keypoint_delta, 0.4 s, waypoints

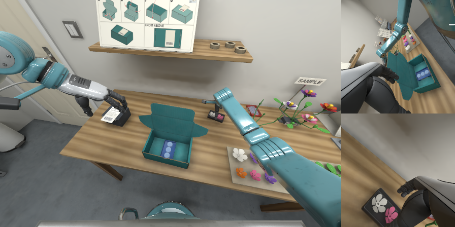R 302 533 494, 12 99 -7, 48 0 88, 92, tips 15 -7 125, 21 101 126, 4 100 126. L -213 277 260, -3 99 14, -98 0 -17, 92, tips 15 7 124, 21 -100 126, 4 -100 126. Base. Head 0 48. Camera 585, 0 74 67, 100 0 0

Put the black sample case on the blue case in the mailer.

R501534500497501496501500504t500501500i500500500m500500500 L500500500504500501495500499i500500500m500500500 B500500500 E500499
